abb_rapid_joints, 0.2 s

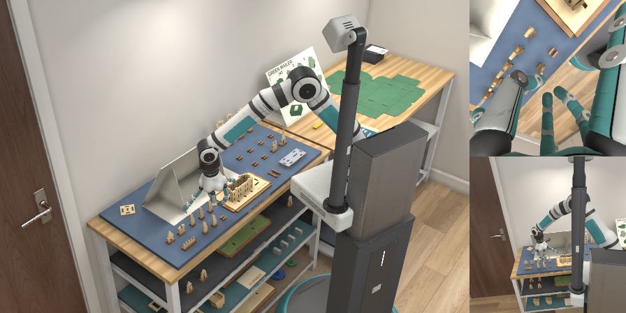R joints -66 31 100 -4 55 -116, 286 475 144, 2 -11 -99, -100 -8 -1, 20, tips 0 -18 146, 113 -37 129, 10 15 147, -11 14 147, -113 -37 129. Torso joints 697. Base. Camera -1073 1237 1461, 69 -43 -58, -54 -84 -1
MoveAbsJ [-66.1,30.6,99.8,-4.2,55.0,-115.6], vmax, fine, tool0;
g_MoveTo 20.1;
Set_thumb [0.0,-17.9,146.5];
Set_index [112.7,-36.9,129.2];
Set_middle [10.3,15.0,146.8];
Set_ring [-11.0,14.2,146.7];
Set_little [-113.1,-37.0,128.9];
Set_torso [696.7];
Set_base [0.0,0.0,0.0];

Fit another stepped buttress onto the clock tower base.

MoveAbsJ [-66.8,34.1,98.0,-5.1,53.1,-122.8], vmax, fine, tool0;
Set_index [112.8,-36.4,129.7];
Set_middle [10.4,15.1,146.8];
Set_ring [-10.4,14.6,147.0];
Set_little [-112.4,-36.6,129.3];
